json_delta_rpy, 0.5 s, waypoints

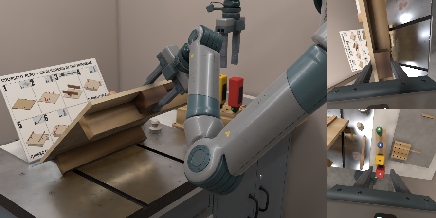R 363 -511 278, -2 1 -100, -50 -87 0, 66. L 566 -89 257, 61 -36 -70, -60 36 -71, 60. Base. Camera 310 1064 624, 18 -93 -32, -98 -19 1

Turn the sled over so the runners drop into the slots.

{"right": {"position": {"x": 0.8, "y": -0.9, "z": -0.3}, "rotation": {"roll": 0.1, "pitch": 0.0, "yaw": 0.0}}, "left": {"position": {"x": 81.7, "y": -51.1, "z": 72.0}, "rotation": {"roll": 16.2, "pitch": 24.9, "yaw": 3.7}, "grip": 0.15}, "base": {"forward": 0.3, "left": -0.3, "turn_left": 0.0}}
